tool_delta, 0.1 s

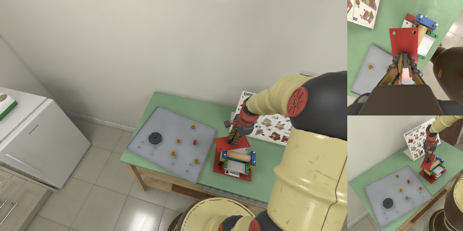R 319 754 421, -1 100 0, 17 0 -99, 13. Base. Camera 974, 0 79 62, 100 0 0

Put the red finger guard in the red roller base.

R517520496500500520487 B500500500
